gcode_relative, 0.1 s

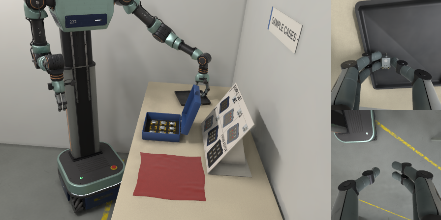R 355 -235 127, 0 0 -100, 100 1 0, 23, tips 0 -21 145, 12 20 147, -12 20 147. L 384 637 33, 1 0 -100, -47 -88 0, 17, tips 0 17 145, 12 -16 146, -12 -16 147. Base. Camera 1733 -519 845, -74 49 -47, 53 85 5

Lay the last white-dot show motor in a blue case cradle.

T1 G91 G1 X0.0 Y0.0 Z0.0 A0.0 B0.0 C0.0 S23.3
T2 G91 G1 X3.9 Y-8.1 Z12.0 A0.1 B0.0 C-1.5 S2.0
